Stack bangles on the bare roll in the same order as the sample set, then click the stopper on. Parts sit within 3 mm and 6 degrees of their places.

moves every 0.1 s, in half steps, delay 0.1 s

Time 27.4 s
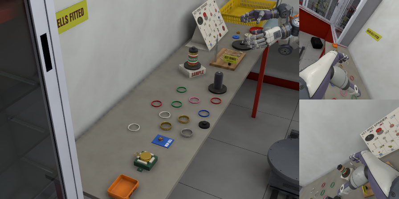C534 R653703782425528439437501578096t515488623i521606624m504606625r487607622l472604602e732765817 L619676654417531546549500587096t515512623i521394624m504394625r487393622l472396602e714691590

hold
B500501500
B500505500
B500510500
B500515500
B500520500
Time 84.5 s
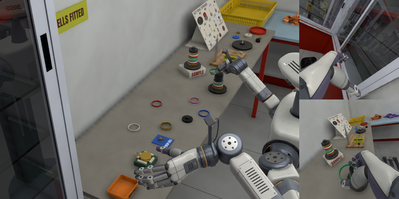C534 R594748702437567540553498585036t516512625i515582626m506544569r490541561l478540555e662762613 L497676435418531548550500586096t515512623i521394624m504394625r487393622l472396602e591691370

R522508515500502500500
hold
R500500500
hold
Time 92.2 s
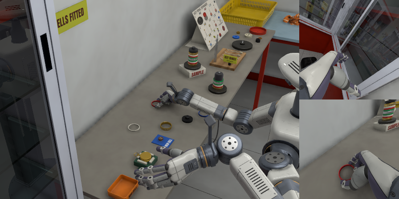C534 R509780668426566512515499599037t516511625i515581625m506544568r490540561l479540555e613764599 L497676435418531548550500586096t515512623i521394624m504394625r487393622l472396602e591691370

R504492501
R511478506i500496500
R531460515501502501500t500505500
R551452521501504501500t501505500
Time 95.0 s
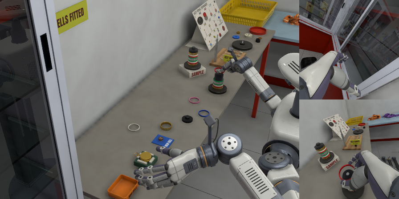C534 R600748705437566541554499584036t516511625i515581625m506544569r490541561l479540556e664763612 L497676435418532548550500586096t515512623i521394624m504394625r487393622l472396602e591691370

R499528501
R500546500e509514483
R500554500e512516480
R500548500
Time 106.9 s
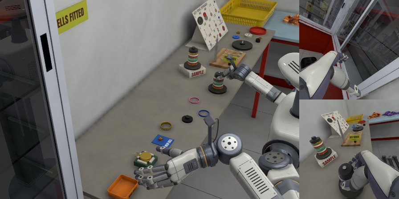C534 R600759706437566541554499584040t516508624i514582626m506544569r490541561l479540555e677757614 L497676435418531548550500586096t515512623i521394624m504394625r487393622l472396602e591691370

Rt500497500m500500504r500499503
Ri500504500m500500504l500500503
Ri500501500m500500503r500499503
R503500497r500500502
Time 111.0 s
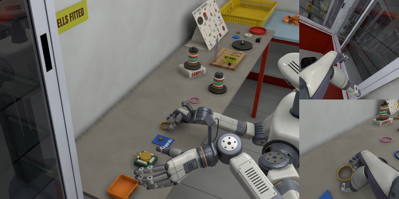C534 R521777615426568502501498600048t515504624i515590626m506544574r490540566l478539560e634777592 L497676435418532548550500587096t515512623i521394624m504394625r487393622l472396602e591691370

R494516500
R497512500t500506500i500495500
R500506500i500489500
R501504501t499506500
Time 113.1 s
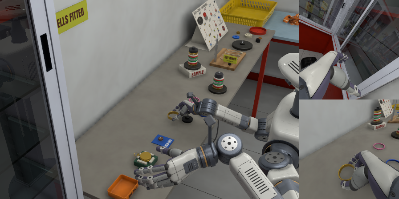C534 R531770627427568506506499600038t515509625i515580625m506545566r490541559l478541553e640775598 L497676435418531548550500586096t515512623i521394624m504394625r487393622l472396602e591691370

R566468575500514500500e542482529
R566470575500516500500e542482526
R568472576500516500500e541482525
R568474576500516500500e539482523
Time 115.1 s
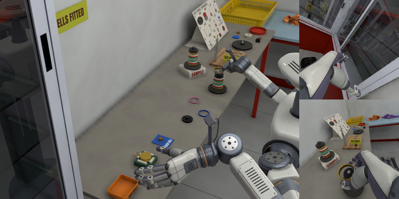C534 R599748705438568540554499584038t516509625i515580625m506545566r490542559l479541553e672755617 L497676435418531548550500586096t515512623i521394624m504394625r487393622l472396602e591691370

hold
R499500499
R499502499
R499510501
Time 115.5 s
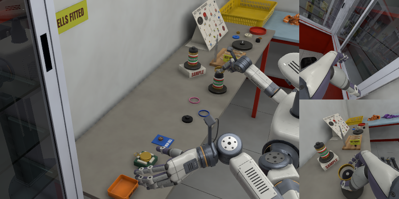C534 R600748705438568540554499584038t516509625i515580625m506545566r490542559l479541553e673755617 L497676435418531548550500586096t515512623i521394624m504394625r487393622l472396602e591691370

R500520503
R500530503
R501534501
R500532500
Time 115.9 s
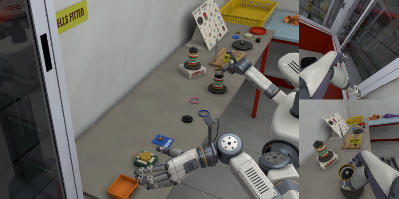C534 R600752706438568540554499584038t516509625i515580625m506545566r490542559l479541553e673756615 L497676435418532548550500586096t515512623i521394624m504394625r487393622l472396602e591691370

R500524500t500505500i501495500
R500514500t500502500i500498500
R500506500t500499500i500501500
R501502499t500497500i500503500
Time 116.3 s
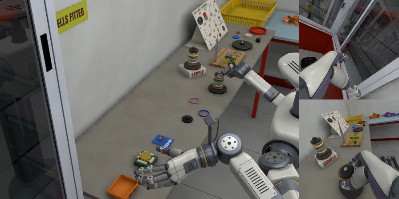C534 R600757706438568540554499584038t516509625i515580626m506545566r490542559l479541553e673759613 L497676435418532548550500586096t515512623i521394624m504394625r487393622l472396602e591691370

Rt500495500i500505500
R501500499t499493500i500509500m500499504r500500502l500499502
Rt499497500m500499505r500501503l500499504
Ri500504500m500500506r500498506
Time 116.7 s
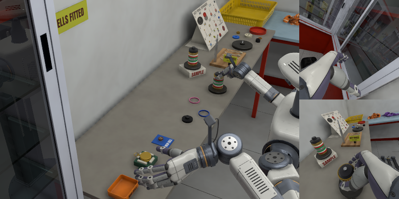C534 R600758706438568540554499584046t516504625i515586626m506544567r490542559l478541553e673759613 L497676435418531548550500586096t515512623i521394624m504394625r487393622l472396602e591691370

Rm500500504r500498504l500500503
R503498497m500500503r500498503e507496502
R516494485r500500502l500500502e521498493
R529488469e534504484
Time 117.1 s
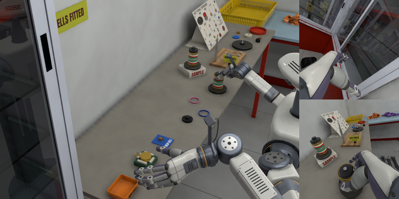C534 R600757705438568540554499584049t515503625i514590626m506544573r490540564l478540557e674759613 L497676435418532548550500586096t515512623i521394624m504394625r487393622l472396602e591691370

R528486440e539514471
R516488413500498500500t500505500i501496500l501499501e535520464
R486496402499496499500t500511500i501490500e518524466
R459504403499496499500i500490500e496524476
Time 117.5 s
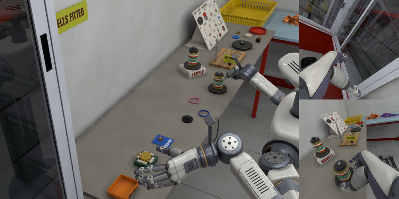C534 R605755694438568540553499585047t515504625i515589626m506544574r490540566l478540559e681761608 L497676435418531548550500586096t515512623i521394624m504394625r487393622l472396602e591691370

R439512408499494499500t500510500i500489500e482522484
R434514414499494499500t500509500e473522490
R435516412499494499500t500508500i500495500e468522489
R439516408500494500500t500502500i500496500e468524487
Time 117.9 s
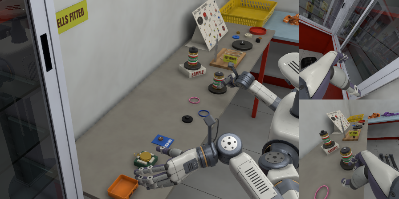C534 R594757674438568538550498586028t515517625i515576626m506544574r490540566l479539559e678766604 L497676435418532548550500587096t515512623i521394624m504394625r487393622l472396602e591691370

R448516406500494500500i500498500e472524482
R455514402499494499500t500505499i500492499m500500499r500500499l500500499e472526480
R465516398499494499500t500501500i500498500m500500501r500499500l500500501e476524476
R472516393499494499500t500501500r500500501l500500501e481526471
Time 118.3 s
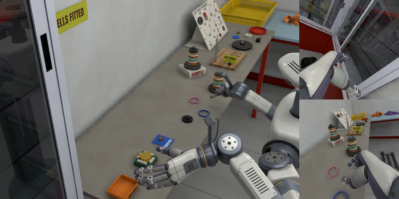C534 R583760654437569535547498588022t515521625i515572626m506544574r490540566l479539559e672771600 L497676435418532548550500587096t515512623i521394624m504394625r487393622l472396602e591691370

R481518394499494499500m500500501r500500501l500500501e488526467
R486518394497494500500e488524464
R488524395499494499500e489526460
R488528401500496500500e488524459
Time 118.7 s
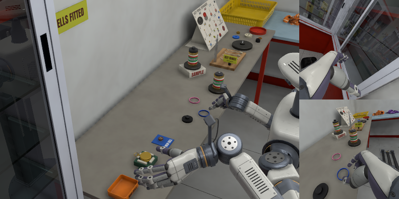C534 R579763631436569532544499590021t515522625i515571626m506543575r490540567l479539560e668776594 L497676435418532548550500587096t515512623i521394624m504394625r487393622l472396602e591691370

R486532425
R487534452500498500500
R492524477
hold
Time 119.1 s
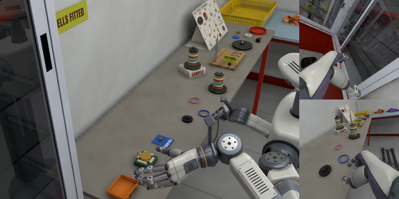C534 R576770615435569531542498591021t515522625i515571626m506543575r490540567l479539560e666781586 L497676435418532548550500587096t515512623i521394624m504394625r487393622l472396602e591691370

R500502500
hold
R497500503
R486500511
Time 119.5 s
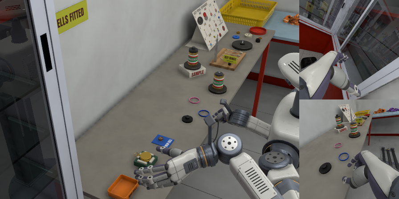C534 R575771614435570531542498591021t515522625i515571626m506543575r490540567l479539560e667781585 L497676435418531548550500586096t515512623i521394624m504394625r487393622l472396602e591691370

R470500521500498500500
R454500533499492501500e470494523
R444500543499484501500e475488535
R443500547501478501500e488482539
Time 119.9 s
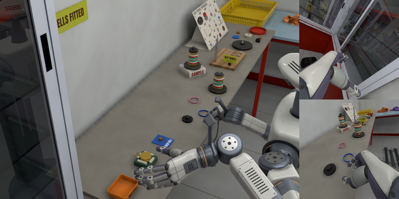C534 R568771619434569528538499592021t515522625i515571626m506543575r490540567l479539560e662781587 L497676435418531548550500587096t515512623i521394624m504394625r487393622l472396602e591691370

R447500543501474501500
R454498536501478501500
R461498529500486503500
R477498517
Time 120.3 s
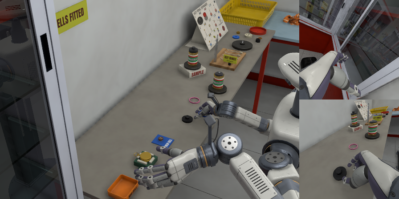C534 R557771627430569518523499597021t515522625i515571626m506543575r490540567l479539560e660777595 L497676435418531548550500586096t515512623i521394624m504394625r487393622l472396602e591691370

R493500507500498500500
R500500500
hold
hold
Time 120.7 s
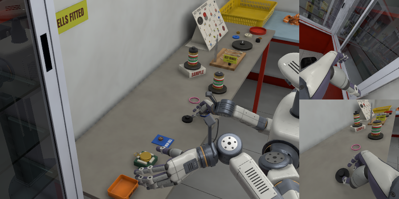C534 R555771629429569516521499598021t515522625i515571626m506543575r490540567l479539560e658777596 L497676435418531548550500586096t515512623i521394624m504394625r487393622l472396602e591691370

R490504501
R479510504
R470514507
R469518508e477500502
R476520507
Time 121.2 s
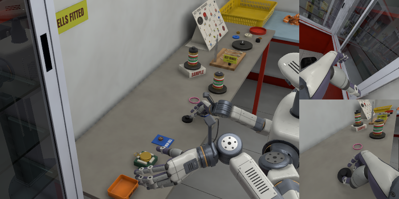C534 R552773629429569516521499598021t515522625i515571626m506543575r490540567l479539560e655777595 L497676435418531548550500587096t515512623i521394624m504394625r487393622l472396602e591691370

R487520504
R494516500
R499512499t500507500i500493500
R500506500t500513500i500487500
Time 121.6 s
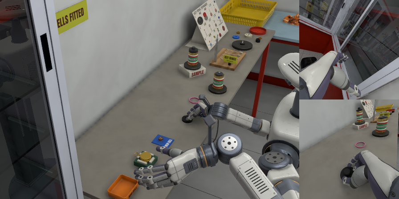C534 R548777630429569516521499598021t515522625i515571626m506543575r490540567l479539560e653777595 L497676435418532548550500586096t515512623i521394624m504394625r487393622l472396602e591691370

Rt500512500
R501502501t500506499i500493498m500500499r500500499l500500499
Rt501513496i502487495m500500497r500500497l500500497
R500502500t502520492i504480491l501500497
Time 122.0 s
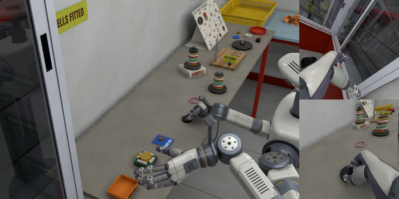C534 R548777630429568517521499598010t515529625i515564627m506543574r490540566l479539560e654778595 L497676435418531548550500586096t515512623i521394624m504394625r487393622l472396602e591691370

Rt502521492i504480492m500500497r500500497
Rt502523492i504478492m500500497r500500497l501501497
Rm500500497r500500497
R500498500t502522493m500500497r500500497l500500498
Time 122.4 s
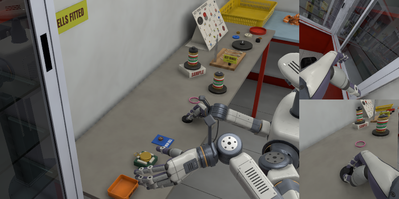C534 R548778630429569516521499598008t516530624i517563625m506544571r490540563l479539556e654778595 L497676435418531548550500586096t515512623i521394624m504394625r487393622l472396602e591691370

R504486504m500500497r500500497l500500498
R508472511
R519458529500502500500m500500497r500501497l500501498
R532450547500506500500e512478533
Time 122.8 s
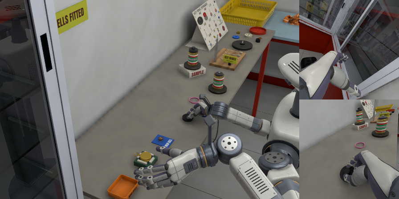C534 R549775631429569516521499598008t515531624i518563626m506544567r491540559l479540553e653777596 L497676435418532548550500586096t515512623i521394624m504394625r487393622l472396602e591691370

R544446566500508500500m500500497l500501498e520472539
R552448577500510500500t504522493m500501498r499501499e526470539
R556454582500512500500e530472535
R559456585500514500500e531472532
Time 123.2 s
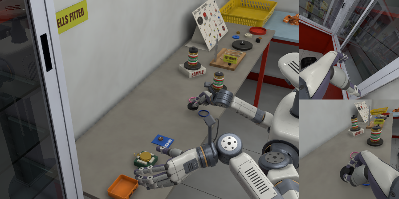C534 R557764644430569520527499596008t515531624i518563626m506544564r490541557l478541551e657772603 L497676435418531548550500586096t515512623i521394624m504394625r487393622l472396602e591691370

R559460585500514500500m500501499r500502499l500501500e528472529
R558462586500514500500e526472527
R559464587500516500500e524472524
R559466587500516500500e522472523
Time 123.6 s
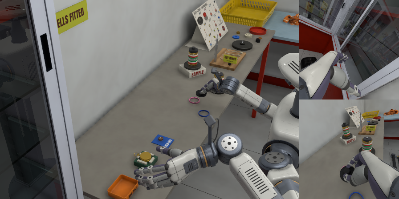C534 R570755662432569527536499593009t515531624i518563626m506545563r490543556l478542551e663766609 L497676435418531548550500586096t515512623i521394624m504394625r487393622l472396602e591691370

R559468587501514499500e521472522
R561468589501514499500e519472520
R561472589500514500500t504522493e518474519
R561476589500514500500e515474519
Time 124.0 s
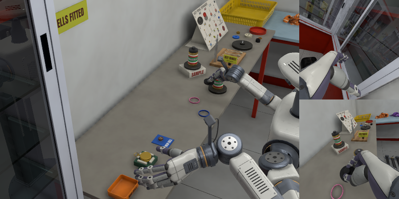C534 R583749681436569534545499589009t515531624i518563626m506546562r490543556l478542551e668760614 L497676435418531548550500586096t515512623i521394624m504394625r487393622l472396602e591691370

R559482585500512500500e515476516
R554488579501510501500e514478514
R543500562
R532508544501504499500t504522492
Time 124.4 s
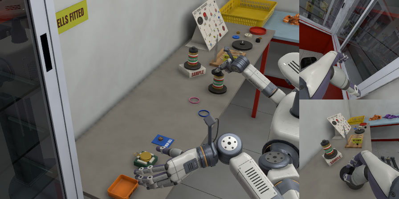C534 R595745699438568539553499585009t516531624i518563626m506546562r490543556l478542551e671754618 L497676435418531548550500586096t515512623i521394624m504394625r487393622l472396602e591691370

R517506523
R505502509
R500500500
hold
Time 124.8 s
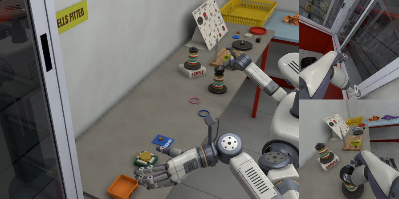C534 R599746705439569540554499584009t516531624i518563626m506546562r490543556l478542551e672753618 L497676435418532548550500586096t515512623i521394624m504394625r487393622l472396602e591691370

hold
R500506497
R500510497
R501512499
